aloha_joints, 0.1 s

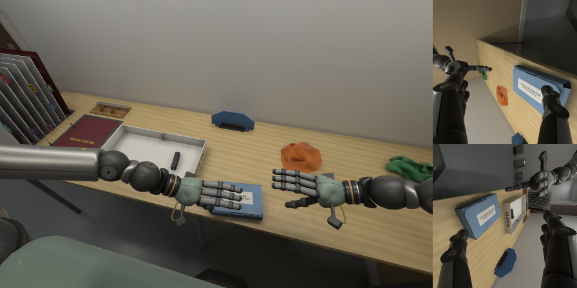R joints 61 73 -83 120 -32 27 50, 417 -115 194, 0 88 -47, 1 47 88, 126, tips 0 -76 145, 23 74 147, 0 74 147, -23 74 147. L joints 69 73 -104 137 -16 1 47, 351 59 170, 14 -84 -52, 4 53 -85, 126, tips 0 76 145, 23 -74 147, 0 -74 146, -23 -74 147. Torso joints 775. Base. Camera 127 18 699, 64 16 -75, 25 -97 0
[1.197, 1.269, -1.821, 2.384, -0.286, 0.024, 0.825, 1.00, 0.000, 0.076, 0.145, 0.023, -0.074, 0.147, 0.000, -0.074, 0.146, -0.023, -0.074, 0.147, 1.065, 1.267, -1.442, 2.103, -0.550, 0.466, 0.874, 1.00, 0.000, -0.076, 0.145, 0.023, 0.074, 0.147, 0.000, 0.074, 0.147, -0.023, 0.074, 0.147, 0.775, 0.000, 0.000, 0.000]

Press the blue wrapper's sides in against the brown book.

[1.166, 1.286, -1.815, 2.254, -0.247, 0.173, 0.837, 1.00, 0.000, 0.076, 0.145, 0.023, -0.074, 0.147, 0.000, -0.074, 0.147, -0.023, -0.074, 0.147, 1.052, 1.125, -1.476, 1.941, -0.601, 0.520, 0.755, 1.00, 0.000, -0.076, 0.145, 0.023, 0.074, 0.147, 0.000, 0.073, 0.147, -0.023, 0.074, 0.147, 0.775, 0.000, 0.000, 0.000]
